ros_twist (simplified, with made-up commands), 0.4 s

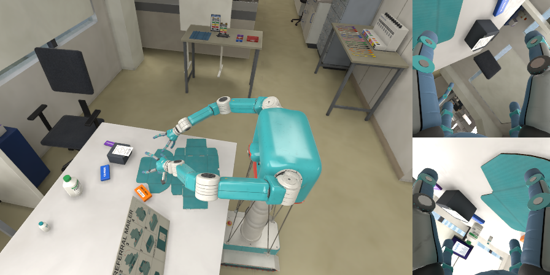R 693 -217 979, 69 15 -71, -21 98 1, 126, tips 0 -73 123, 72 0 123, 0 72 123, -72 0 123. L 680 35 1076, 79 -42 -46, 46 89 -2, 126, tips 0 73 123, 73 0 123, 0 -73 123, -73 0 123. Base. Camera 325 803 2097, 6 -70 -71, -99 -10 2

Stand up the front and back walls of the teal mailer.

right_twist: {linear: {x: 0.000, y: 0.000, z: 0.000}, angular: {x: 0.00, y: 0.00, z: 0.00}}
right_gripper: {position: 0.126}
right_thumb: {thumb_x: 0.000, thumb_y: 0.000, thumb_z: 0.000}
right_index: {index_x: 0.000, index_y: 0.000, index_z: 0.000}
right_middle: {middle_x: 0.000, middle_y: 0.000, middle_z: 0.000}
right_ring: {ring_x: 0.000, ring_y: 0.000, ring_z: 0.000}
left_twist: {linear: {x: -0.045, y: 0.072, z: -0.168}, angular: {x: 0.20, y: 0.50, z: 0.44}}
left_gripper: {position: 0.126}
left_thumb: {thumb_x: 0.000, thumb_y: 0.000, thumb_z: 0.000}
left_index: {index_x: 0.000, index_y: 0.000, index_z: 0.000}
left_middle: {middle_x: 0.000, middle_y: 0.000, middle_z: 0.000}
left_ring: {ring_x: 0.000, ring_y: 0.000, ring_z: 0.000}
cmd_vel: {linear: {x: 0.000, y: 0.000}, angular: {z: 0.000}}
